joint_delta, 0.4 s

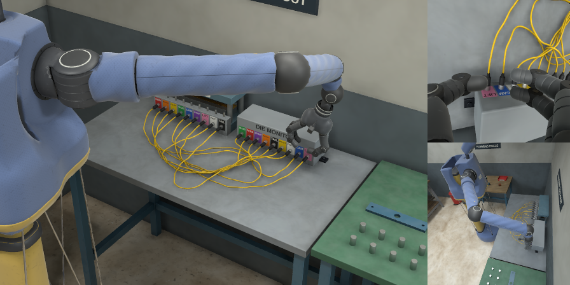R joints 99 68 -124 74 -63 29 14, 720 -700 105, 1 33 -94, 10 94 33, 33, tips 0 -28 159, 15 26 160, -15 29 160. Torso joints 835. Base. Camera -1208 -1220 1414, 76 35 -55, 41 -91 0

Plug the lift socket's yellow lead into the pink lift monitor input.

R531584537720416241638498t500499501i500501500m500498500 T499 B500500501
